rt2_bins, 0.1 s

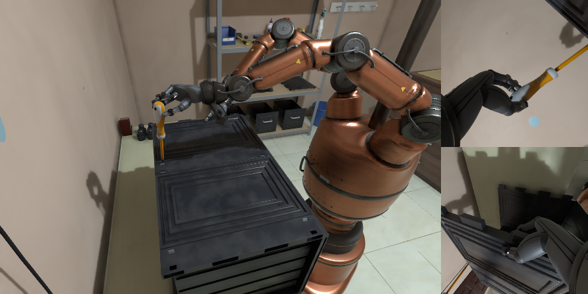R 611 -202 302, 71 70 0, 2 -1 -100, 13, tips 12 21 104, 18 47 105, 4 47 105, -11 47 103. L 780 34 503, 84 49 -22, -53 84 -14, 23, tips 13 -20 105, 21 -55 105, 6 -56 105, -8 -36 47. Camera 776 612 788, -21 -78 -59, -97 26 1

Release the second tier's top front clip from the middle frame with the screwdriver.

0 128 128 128 128 128 128 255 128 128 128 128 128 128 128 128 128 128 128 128 128 128 127 128 128 128 229 128 128 128 128 128 128 128 128 128 128 128 128
